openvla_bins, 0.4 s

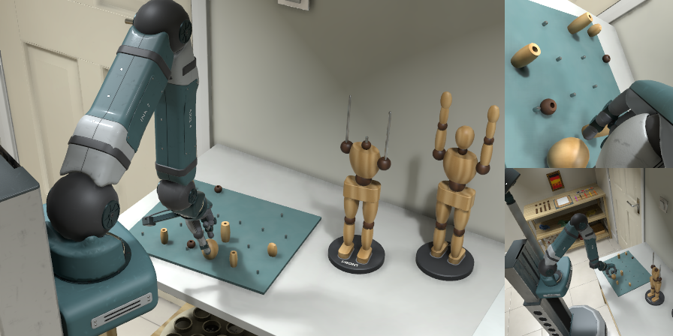R -97 161 1862, 27 83 49, 10 -53 84, 25, tips 15 19 124, 16 74 125, 7 43 74. Camera 1194, 0 -84 -54

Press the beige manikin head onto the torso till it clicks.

128 133 131 128 128 128 49 128 129 128 128 126 128 128 128 128
